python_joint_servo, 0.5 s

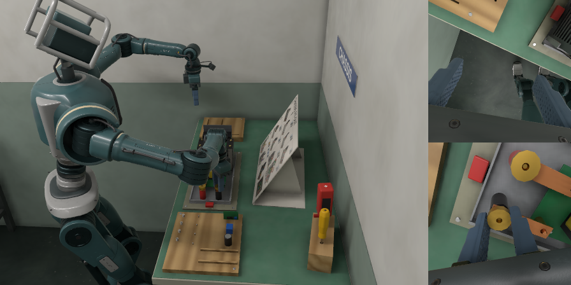R joints 74 35 -95 94 -104 77 -128, 459 -141 54, 0 0 -100, -17 98 0, 25. L joints 102 49 -105 84 -82 84 -160, 524 298 215, 0 0 -100, -24 -97 0, 84. Torso joints 448. Base. Camera 44 -1335 995, 28 81 -51, 94 -35 -4
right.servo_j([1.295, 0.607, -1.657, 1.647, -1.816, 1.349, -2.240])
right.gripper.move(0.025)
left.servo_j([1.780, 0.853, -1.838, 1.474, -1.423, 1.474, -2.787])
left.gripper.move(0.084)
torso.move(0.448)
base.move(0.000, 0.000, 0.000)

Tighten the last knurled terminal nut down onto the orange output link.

right.servo_j([1.236, 0.617, -1.583, 1.650, -1.859, 1.385, -1.074])
right.gripper.move(0.000)
left.servo_j([1.778, 0.852, -1.838, 1.473, -1.423, 1.472, -2.787])
torso.move(0.449)
